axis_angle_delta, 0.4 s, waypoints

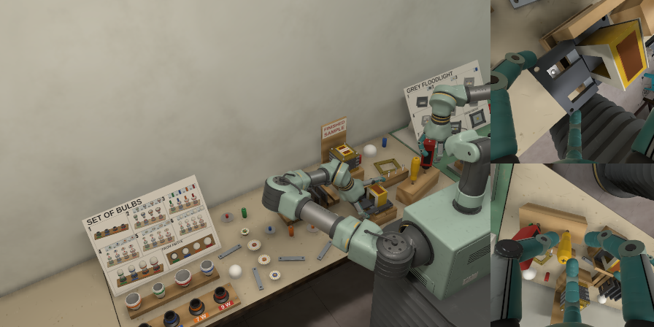R 391 -279 246, 0 0 -100, 1 100 0, 38, tips 0 -27 146, 23 13 146, -23 14 146. L 451 -21 98, 0 -50 -87, 0 -87 50, 137, tips 0 112 126, 53 -24 148, -53 -24 148. Base. Camera -520 794 1344, 72 -28 -63, -44 -89 -12

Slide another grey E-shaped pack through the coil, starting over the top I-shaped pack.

right position: 0.0 0.0 0.0; gripper: 3.7; thumb: 0.0 0.0 0.0; index: 0.0 0.0 0.0; middle: 0.0 0.0 0.0
left position: 0.0 -0.5 0.0; rotation: 0.56 0.64 0.53 0.1; gripper: 12.2; thumb: 0.0 0.0 0.0; index: -2.1 0.4 -0.1; middle: 2.1 0.3 -0.1
base: 0.0 0.0 0.0
